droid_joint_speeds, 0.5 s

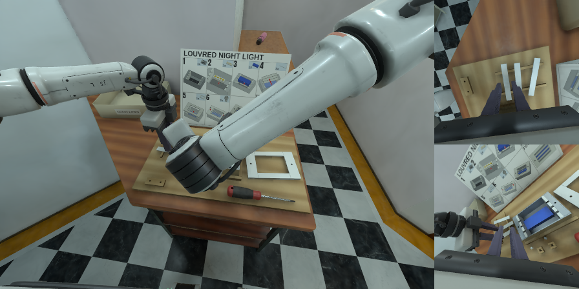R joints 117 -5 -118 114 -130 66 4, 466 103 947, 73 23 -64, -43 -58 -69, 18. L joints 92 34 -100 82 -87 81 -51, 533 196 859, 0 0 -100, 99 -15 0, 29. Torso joints 332. Base. Head 4 48. Camera 149 5 1299, 67 4 -74, 6 -100 0

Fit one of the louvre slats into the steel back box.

[0.00, 0.00, 0.00, 0.00, 0.00, 0.00, 0.00, 0.86, -0.07, -0.01, -0.02, -0.02, -0.05, -0.07, 0.00, 0.80, 0.000, 0.000, 0.000, 0.000, 0.00, 0.00]
